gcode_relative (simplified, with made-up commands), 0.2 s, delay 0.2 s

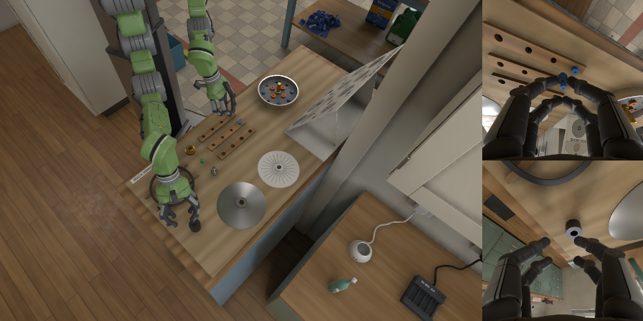R 457 -626 979, 28 -31 -91, 74 67 0, 36, tips 18 -26 146, 18 26 147, -18 26 147, -18 -26 147. L 402 -186 962, 34 2 -94, -6 100 0, 12, tips 18 13 147, 18 -14 147, -18 -7 146, -18 6 146. Base. Camera 721 -825 1835, -18 46 -87, 92 40 2

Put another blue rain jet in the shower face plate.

T1 G91 G1 X0.0 Y0.4 Z0.3 A0.0 B0.0 C0.0 S36.0
T2 G91 G1 X15.7 Y48.3 Z5.2 A0.0 B-0.4 C10.5 S0.0
T2 M100 (thumb) 0.0 -1.1 0.0
T2 M100 (index) 1.0 2.1 -1.1
T2 M100 (middle) 0.0 3.2 -1.2
T2 M100 (ring) 0.0 -2.1 -1.0
